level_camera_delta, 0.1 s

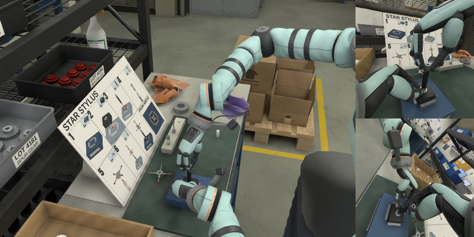R 22 664 683, 1 100 1, -71 1 -71, 3, tips 13 31 103, 20 46 105, 5 48 105. L 17 721 665, 20 67 72, 96 0 -28, 0, tips 15 -32 104, 14 -46 105, 5 -37 60. Base. Camera 1649, -1 59 81, 100 2 0

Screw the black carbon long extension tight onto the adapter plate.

R499500499499546500497t502508497i499495498m500494498 L500503500499500500500t498501500i500498501m500500500 B500500500
